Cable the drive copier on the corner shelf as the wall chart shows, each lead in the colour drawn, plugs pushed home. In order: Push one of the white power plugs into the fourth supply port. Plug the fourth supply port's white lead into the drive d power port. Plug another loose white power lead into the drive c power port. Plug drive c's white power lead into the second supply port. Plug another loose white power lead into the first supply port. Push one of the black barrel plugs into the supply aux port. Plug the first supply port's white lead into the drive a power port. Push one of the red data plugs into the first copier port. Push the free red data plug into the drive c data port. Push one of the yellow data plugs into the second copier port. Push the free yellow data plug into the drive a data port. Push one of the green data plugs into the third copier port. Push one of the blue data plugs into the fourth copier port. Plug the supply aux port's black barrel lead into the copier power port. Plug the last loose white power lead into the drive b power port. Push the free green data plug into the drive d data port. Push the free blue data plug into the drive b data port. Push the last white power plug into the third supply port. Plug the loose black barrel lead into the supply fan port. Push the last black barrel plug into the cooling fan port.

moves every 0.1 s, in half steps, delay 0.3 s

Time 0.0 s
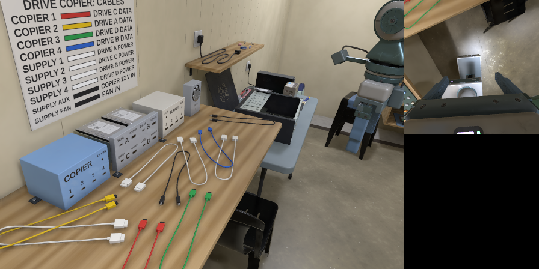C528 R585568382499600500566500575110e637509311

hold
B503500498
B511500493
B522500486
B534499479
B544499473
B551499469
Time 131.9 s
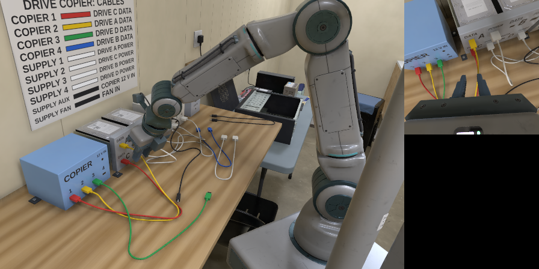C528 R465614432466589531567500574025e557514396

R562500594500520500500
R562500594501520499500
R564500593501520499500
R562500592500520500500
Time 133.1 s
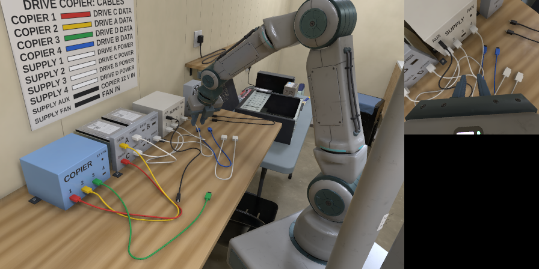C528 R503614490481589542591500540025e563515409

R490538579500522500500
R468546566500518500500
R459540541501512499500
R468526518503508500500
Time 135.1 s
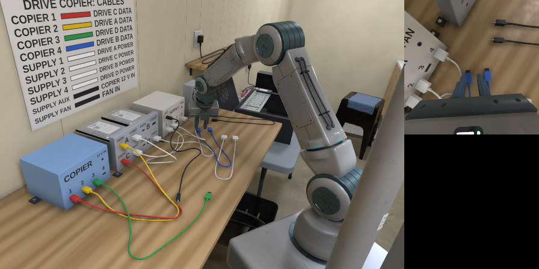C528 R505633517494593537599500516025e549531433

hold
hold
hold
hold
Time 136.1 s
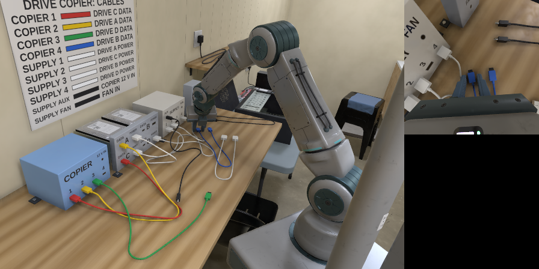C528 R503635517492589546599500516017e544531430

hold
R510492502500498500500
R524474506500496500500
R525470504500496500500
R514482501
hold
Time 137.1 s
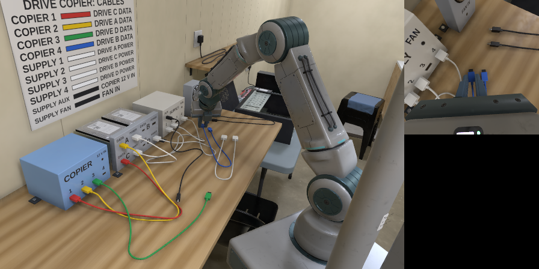C528 R507631518491588546598500518015e549528429

R571454453501482501500
R561446430500480500500
R534450411499480499500
R506458401499480499500
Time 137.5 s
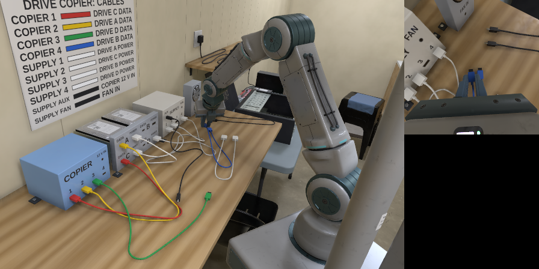C528 R515627514488588546597500524015e559521424

R485468398500480500500
R467478396499478501500
R454486397497478500500
R448490399499480499500
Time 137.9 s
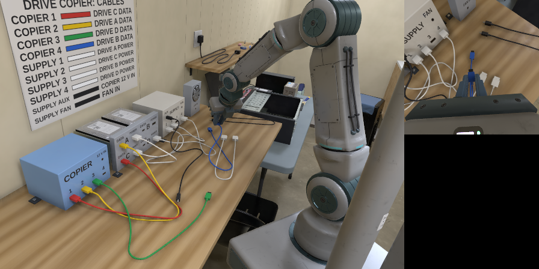C528 R521617498483588544593500537015e569514412

R447490400500482500500
R444490400500482500500
R438494406499480499500
R430498412497480500500
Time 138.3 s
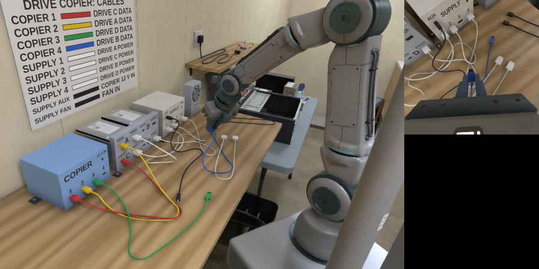C528 R511613473475588540585500553015e576510397

R421500420499480501500
R415502425500480500500
R409504431500480500500
R406506433499482501500
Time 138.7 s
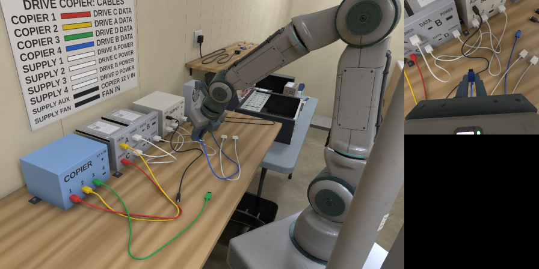C528 R499612455471588537578500563015e576510394

R406506436499482501500
R406506436501480501500
R405508437501480501500
R406510439500478500500
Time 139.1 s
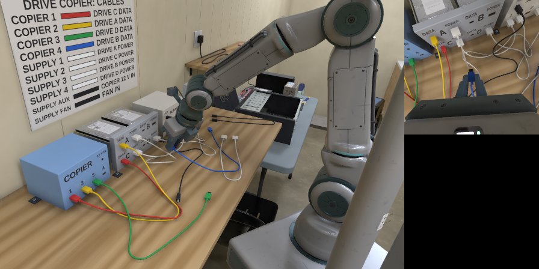C528 R477613437465589531567500574015e565512397

R411526451499478501500
R417550469499480501500
R433562487500482500500
R454558503501486501500
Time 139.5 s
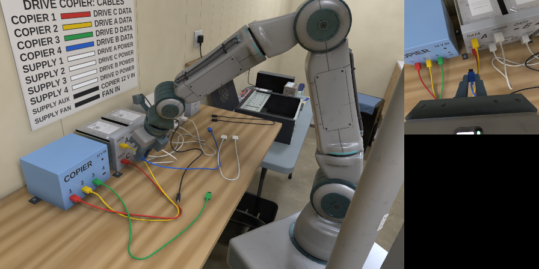C528 R459615425462588527556500583015e555515399

R477540507500492503500
hold
R500502503
hold
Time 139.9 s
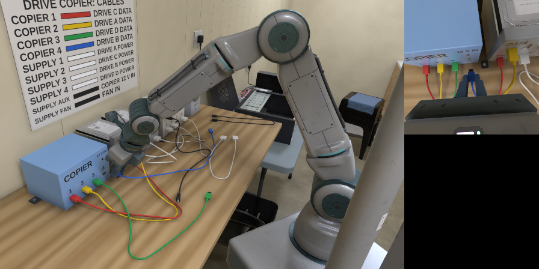C528 R444627421458588521545500589015e540523403

hold
hold
hold
hold
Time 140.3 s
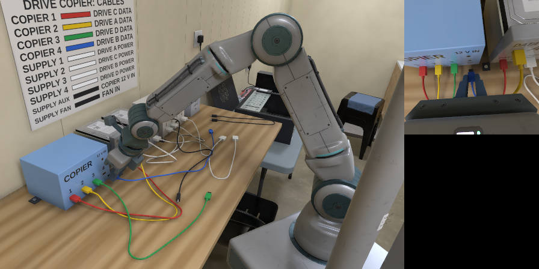C528 R443629422457588520544500590015e538524404

R499500501
R493500504501500501500
R484500506503500503500
R483500507
R485502508
R488500508
R487500506
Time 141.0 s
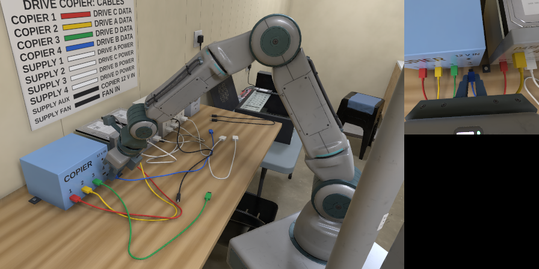C528 R441629423456587521544500590015e537525404

R487498506
R485500508
R481500509
R480500510
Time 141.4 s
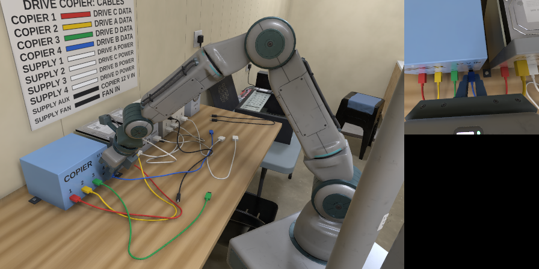C528 R439629424457588521544500590015e535526405

hold
R487500506
R496500504
R503500500
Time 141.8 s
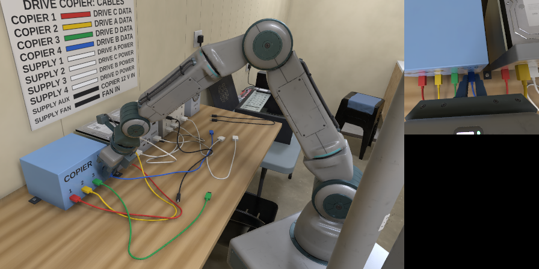C528 R438629424458588521544500590015e534527406

R504500499
hold
hold
R503498500500500500510
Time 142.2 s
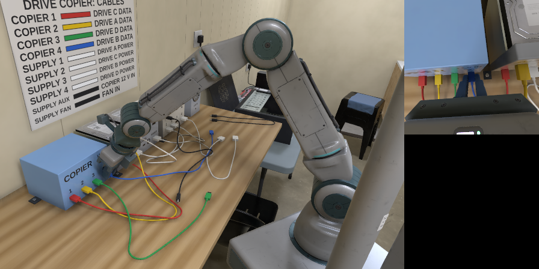C528 R438629424456587521544500590015e535526405

R503498500500500500508
hold
hold
R506490498500498500500
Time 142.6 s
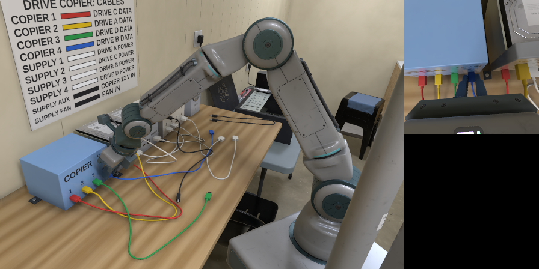C528 R438629424456587521544500590025e535526405

R513472494500494500500
R516460491500486500500
R515458490499474499500
R516462491499466499500
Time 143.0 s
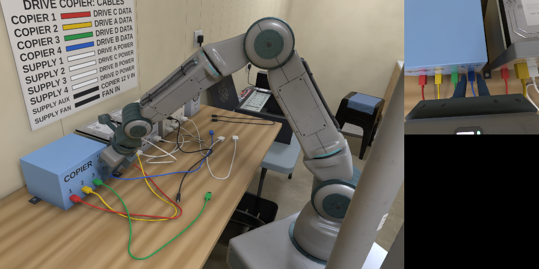C528 R438628424456587521543500590023e536526405

R525464489500462500500
R531468486500462500500
R532478488499462499500
R527488492499462499500
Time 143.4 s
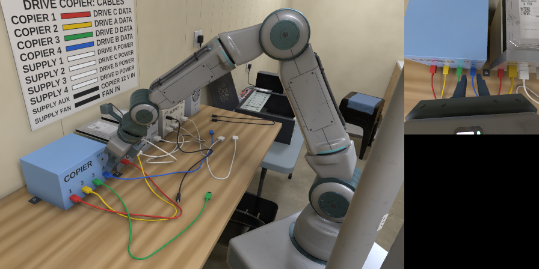C528 R443619422453587511523500597023e547521411

R525494492499462499500
R530496489500462500500
R536498489500462500500e537510550
R542500490499464499500
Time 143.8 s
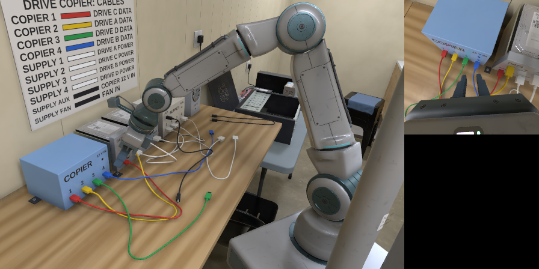C528 R448614420452588500499500600023e554520418

R545500490499464499500
R545500487500462500500
R545500487500462500500
R546500489499462499500
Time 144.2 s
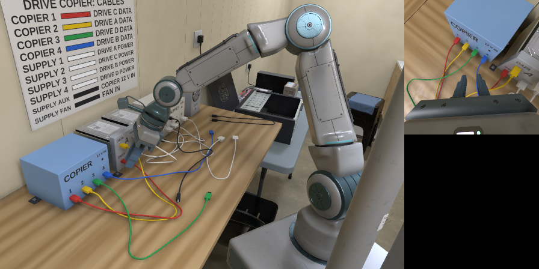C528 R457614417455588485468500595023e564523430

R546502489499464499500
R546502491499464499500
R546500489500462500500
R543500491500462500500
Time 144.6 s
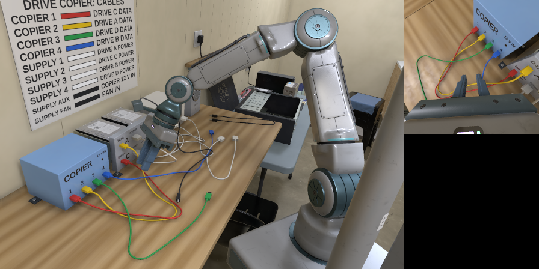C528 R466614415460588474445500584023e569525436

R539502492499462499500
R533504492499464499500
R529506493500464500500
R529508493501462499500
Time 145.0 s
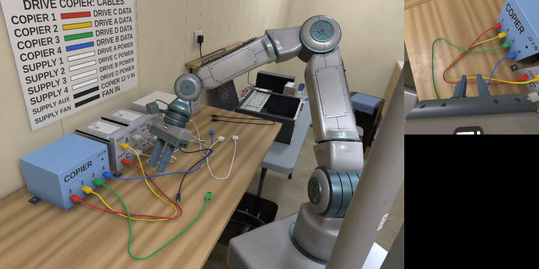C528 R476614413468588464424499565023e576530445

R530512495501462499500
R532522493500464500500
R532530493500464500500
R526536496500464500500
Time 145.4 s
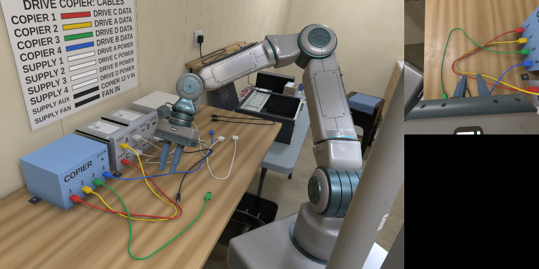C528 R483615411480588457409500542023e577536452

R517540498499464499500
R510532499500474497500
R503514500501488499500
hold
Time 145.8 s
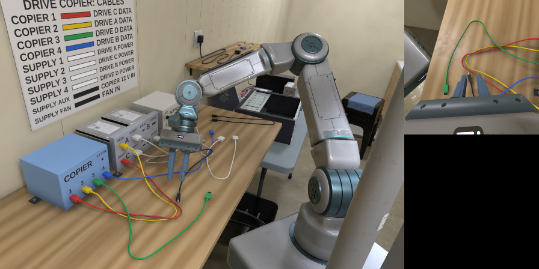C528 R490622410494588453401499512023e574545460

hold
hold
R501520499500502500495e498512510
R504542496
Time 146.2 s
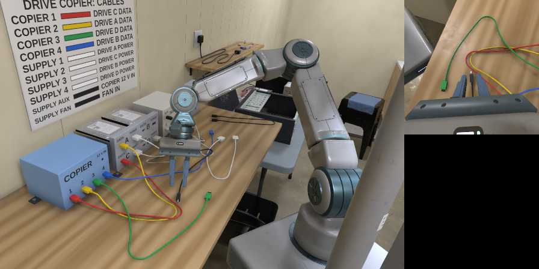C528 R490625410499588453400500503023e572546460

R504544499
R506534498
R510526499
R513518499
